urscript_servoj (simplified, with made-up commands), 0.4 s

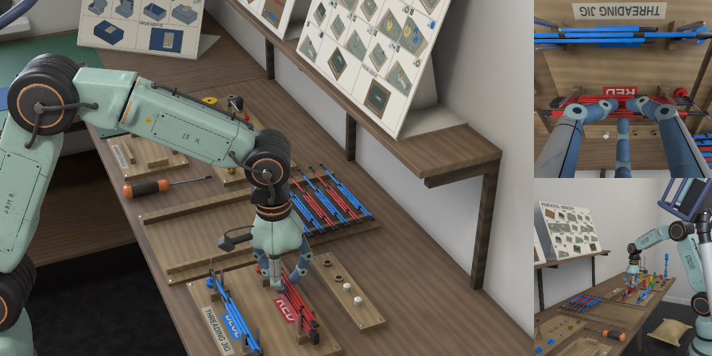R joints 21 5 99 8 60 -84, 455 -148 70, 7 0 -100, 50 87 4, 18, tips 0 -16 146, 13 6 146, -18 10 147. Torso joints 25. Base. Camera 73 -1149 952, 29 80 -53, 93 -36 -4
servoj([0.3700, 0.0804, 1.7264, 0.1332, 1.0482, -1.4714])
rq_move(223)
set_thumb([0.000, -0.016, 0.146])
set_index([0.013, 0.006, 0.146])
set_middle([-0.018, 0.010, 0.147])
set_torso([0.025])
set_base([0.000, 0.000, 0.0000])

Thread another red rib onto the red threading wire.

servoj([0.3692, 0.0968, 1.7540, 0.1367, 1.0038, -1.4779])
rq_move(251)
set_thumb([0.000, -0.014, 0.145])
set_index([0.009, 0.005, 0.144])
set_middle([-0.011, 0.006, 0.144])
